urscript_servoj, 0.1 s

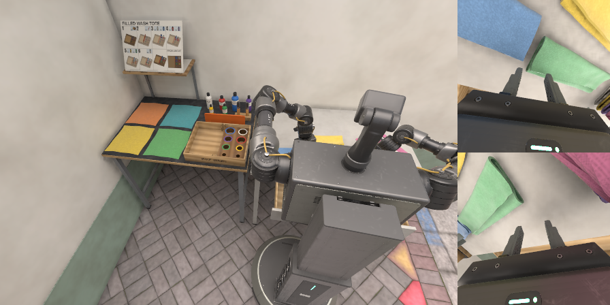R joints 66 48 -79 108 -69 -9 -23, 478 -237 838, 6 34 -94, -22 -91 -34, 45. L joints 95 11 -121 95 -48 2 16, 512 54 847, 1 -20 -98, 37 -91 19, 46. Torso joints 744. Base. Camera -435 239 1855, 64 20 -74, 23 -97 -6
servoj([1.1502, 0.8363, -1.3816, 1.8762, -1.2063, -0.1575, -0.4092]) # right
rq_move(152) # right
servoj([1.6499, 0.1889, -2.1114, 1.6582, -0.8419, 0.0405, 0.2773]) # left
rq_move(149) # left
set_torso([0.744])
set_base([0.000, 0.000, 0.0000])

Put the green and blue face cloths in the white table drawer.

servoj([1.2475, 0.6962, -1.4509, 1.6837, -1.2579, -0.0977, -0.5806]) # right
servoj([1.6518, 0.1796, -2.1301, 1.6263, -0.8104, 0.0517, 0.1541]) # left
set_base([0.000, 0.000, 0.0001])
